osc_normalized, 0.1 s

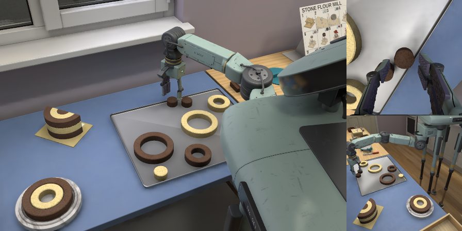R 866 161 62, 1 0 -100, 73 68 0, 55. Base. Camera -283 361 872, 77 -14 -62, -16 -99 2

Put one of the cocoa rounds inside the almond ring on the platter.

[0.001, 0.005, -0.030, 0.000, 0.000, 0.000, 0.08, 0.000, 0.000, 0.000]
